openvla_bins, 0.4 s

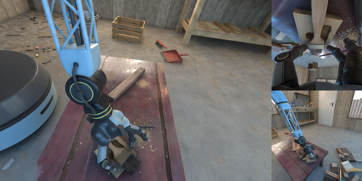R -45 220 469, 28 85 45, 58 -52 62, 65, tips 0 -44 175, 30 95 176, 0 44 178, -30 94 176. Camera 533, 13 -72 -69

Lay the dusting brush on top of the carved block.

127 99 104 128 128 128 188 128 106 129 128 152 112 128 147 128 128 152 113
